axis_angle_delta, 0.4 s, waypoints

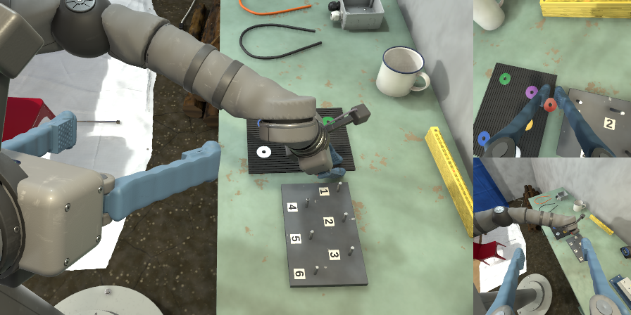R 379 -193 414, 55 55 -62, 72 -69 3, 124. L 728 -100 19, 51 0 -86, -34 -92 -20, 10. Camera 372 -427 692, 24 53 -82, 89 -45 -3

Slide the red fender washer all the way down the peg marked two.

right position: 0.0 0.0 0.0
left position: -2.3 1.2 -0.3; rotation: 0.01 0.01 1.00 0.5; gripper: 1.0
